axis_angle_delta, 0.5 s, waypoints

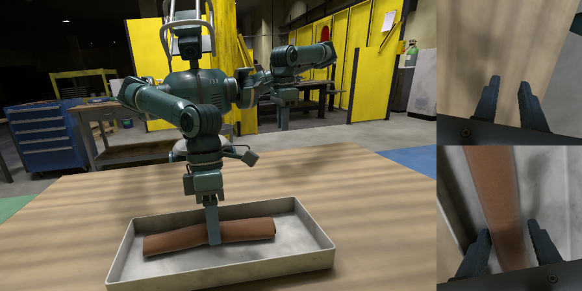R 666 -51 885, 25 -2 -97, 97 -7 25, 47. L 364 238 983, 0 0 -100, -99 10 0, 25. Base. Camera 1004 -79 1172, -93 14 -33, 18 98 -9

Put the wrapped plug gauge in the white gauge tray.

right position: -0.4 -0.2 5.3; gripper: 7.0
left position: 0.0 0.0 0.0
base: 0.0 0.0 0.0
